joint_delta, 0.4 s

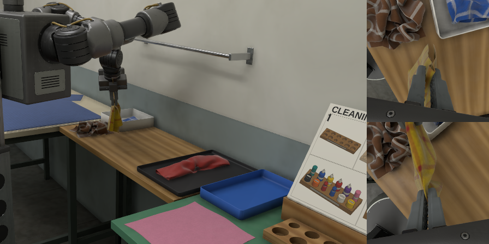R joints 104 14 -110 125 -63 -18 -27, 460 -61 177, 30 19 -93, 70 -71 8, 4. L joints 100 5 -105 86 -70 11 37, 540 20 179, 1 -11 -99, 70 -70 9, 9. Torso joints 745. Base. Camera -818 -1269 598, 80 54 -27, 57 -82 5

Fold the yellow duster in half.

R503460503421501503386496 L497580514554523437541496 B500500500
